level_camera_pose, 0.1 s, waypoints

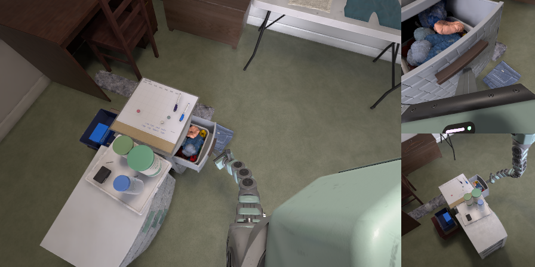R 78 1066 301, -45 66 61, 80 0 60, 0. Base. Camera 1173, 0 93 36, 100 0 0
R520766325455566561580500560000 B500500500

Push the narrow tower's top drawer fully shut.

R504766331450565557575500566000
